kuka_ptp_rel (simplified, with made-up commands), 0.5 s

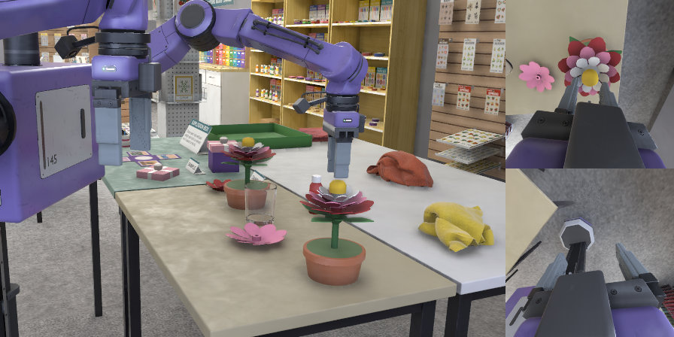R joints 153 68 61 126 -10 -126 101, 345 -247 341, 0 0 -100, 0 -100 0, 94. L joints 129 8 25 62 0 -86 60, 626 183 233, 0 0 -100, 28 -96 0, 41. Torso joints 832. Base. Camera 631 -946 486, -15 96 -22, 99 16 2

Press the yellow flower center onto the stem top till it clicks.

R: PTP_REL {A1 -0.10, A2 -0.07, A3 0.00, A4 -0.11, A5 -0.08, A6 0.05, A7 -0.10}
L: PTP_REL {A1 10.11, A2 2.97, A3 -0.97, A4 12.27, A5 -0.11, A6 1.59, A7 1.42}
